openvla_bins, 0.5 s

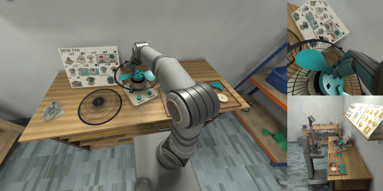R -69 -156 618, -2 60 80, -40 -74 55, 0, tips 13 33 105, 14 43 105, 5 36 62. Base. Head -9 53. Camera 607, 0 -61 -79

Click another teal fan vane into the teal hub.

128 135 136 128 128 128 0 128 130 127 128 125 127 128 128 128 128 128 128 128 128
